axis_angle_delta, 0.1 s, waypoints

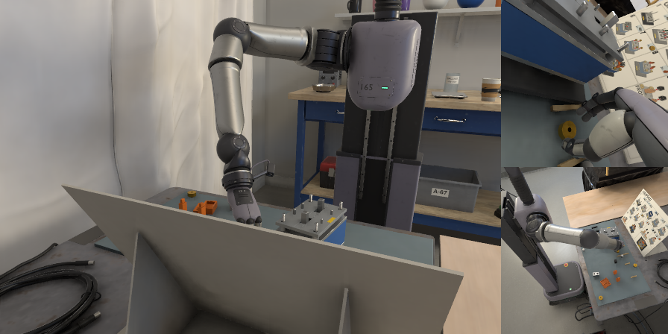R 529 -152 775, 0 0 -100, 75 66 0, 35, tips 13 15 104, 20 63 105, 5 63 106, -8 34 55. Base. Camera 1101 138 1146, -85 -43 -31, -45 89 0

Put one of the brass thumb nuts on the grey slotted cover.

position: 0.1 -0.1 -1.1; rotation: -0.11 0.01 0.99 0.6; thumb: 0.0 0.0 0.0; index: 0.0 0.0 0.0; middle: 0.0 -0.2 -0.1; ring: 0.0 0.0 0.0
base: 0.0 0.0 0.0
